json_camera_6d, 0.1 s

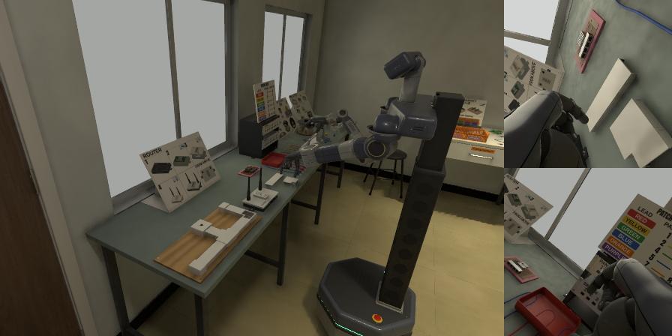R 354 -225 1854, -55 77 31, -83 -54 -13, 38, tips 15 11 124, 15 83 125, 6 44 74, -10 41 66, -22 39 60. L 203 31 1642, -26 96 -10, 90 20 -38, 44, tips 15 -6 125, 15 -87 125, 6 -43 74, -10 -40 66, -21 -39 60. Base. Camera 1530, 3 -91 -41
{"right": {"position": [0.354, -0.225, 1.854], "rotation": [-0.065, 0.328, -0.943, -0.831, -0.541, -0.131], "gripper": 0.038, "thumb": [0.015, 0.011, 0.124], "index": [0.015, 0.083, 0.125], "middle": [0.006, 0.044, 0.074], "ring": [-0.010, 0.041, 0.066], "little": [-0.022, 0.039, 0.060]}, "left": {"position": [0.203, 0.031, 1.642], "rotation": [0.346, 0.192, 0.919, 0.903, 0.199, -0.381], "gripper": 0.044, "thumb": [0.015, -0.006, 0.125], "index": [0.015, -0.087, 0.125], "middle": [0.006, -0.043, 0.074], "ring": [-0.010, -0.040, 0.066], "little": [-0.021, -0.039, 0.060]}, "base": [0.000, 0.000, 0.000]}

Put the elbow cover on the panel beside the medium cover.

{"right": {"position": [0.354, -0.225, 1.854], "rotation": [-0.065, 0.328, -0.942, -0.831, -0.541, -0.131], "gripper": 0.038, "thumb": [0.015, 0.011, 0.124], "index": [0.015, 0.083, 0.125], "middle": [0.006, 0.044, 0.074], "ring": [-0.010, 0.041, 0.066], "little": [-0.021, 0.039, 0.060]}, "left": {"position": [0.202, 0.048, 1.650], "rotation": [0.353, 0.194, 0.915, 0.899, 0.202, -0.389], "gripper": 0.044, "thumb": [0.015, -0.006, 0.125], "index": [0.015, -0.087, 0.125], "middle": [0.006, -0.043, 0.074], "ring": [-0.010, -0.040, 0.066], "little": [-0.021, -0.039, 0.060]}, "base": [0.000, 0.000, 0.000]}
